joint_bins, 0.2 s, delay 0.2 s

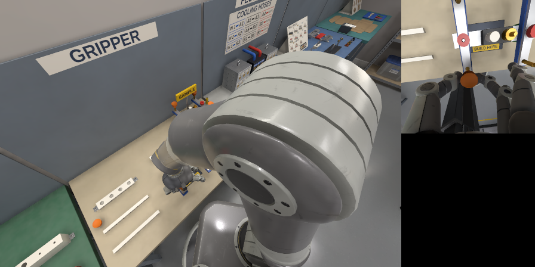R joints -78 13 -17 139 -6 34 97, 231 292 1017, 3 -3 -100, 68 -73 4, 26, tips 0 -24 176, 30 96 176, 0 25 178, -30 95 176. Torso joints 866. Base. Camera 12 169 1726, 59 10 -80, 17 -99 0

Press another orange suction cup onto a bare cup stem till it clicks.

129 130 129 128 130 125 128 16 128 130 127 128 128 128 128 125 126 128 126 128 128 128 128 128
